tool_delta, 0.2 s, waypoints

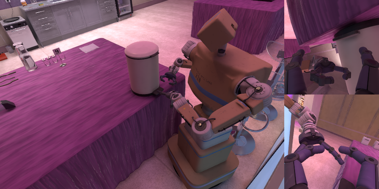R 113 742 992, -37 -12 -92, -88 -27 39, 29, tips 0 -23 130, 0 23 131. L 119 816 978, -19 43 89, -97 -20 -11, 126, tips 0 74 146, 0 -74 147. Camera 1654, -6 64 76, 100 9 0

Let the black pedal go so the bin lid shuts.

R478502519493493505501t500499501i500500500 L508505448494501497500
